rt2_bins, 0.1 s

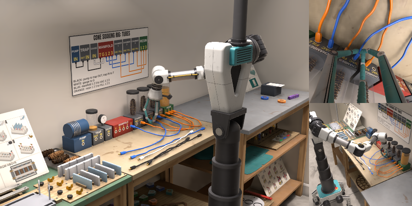R 678 -280 881, 19 1 -98, -6 100 0, 3, tips 0 -11 199, 2 -2 199, 6 7 198. Base. Camera -891 1451 1634, 64 -72 -26, -75 -66 0

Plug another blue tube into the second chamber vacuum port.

0 128 127 128 128 128 128 176 128 128 128 128 128 128 128 128 128 128 128 128
